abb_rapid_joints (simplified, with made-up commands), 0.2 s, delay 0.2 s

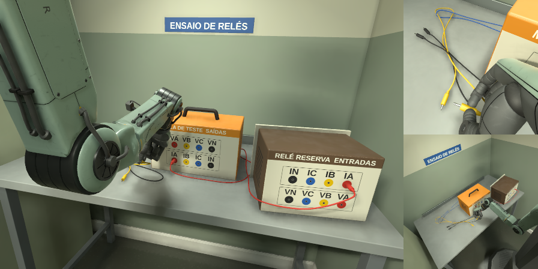R joints -52 7 93 23 -81 0, 275 449 927, -47 -3 -88, 44 86 -26, 0, tips 24 42 129, 25 65 131, 8 54 76, -13 52 68. Torso joints 814. Base. Camera 173 -282 1271, 39 87 -31, 92 -40 4
MoveAbsJ [-52.3,7.2,93.2,23.1,-80.8,0.4], v10, fine, tool0;
g_MoveTo 0.0;
Set_thumb [23.6,42.2,128.7];
Set_index [25.0,64.9,131.4];
Set_middle [8.3,54.4,75.9];
Set_ring [-13.5,51.9,67.7];
Set_torso [814.4];
Set_base [0.0,0.0,0.0];

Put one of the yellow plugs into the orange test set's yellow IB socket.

MoveAbsJ [-52.0,4.9,99.8,10.8,-81.5,24.4], v300, fine, tool0;
Set_thumb [25.6,66.9,113.0];
Set_index [29.9,41.1,114.4];
Set_middle [8.3,54.5,75.9];
Set_ring [-13.5,52.0,67.8];
Set_base [-0.1,0.0,0.0];
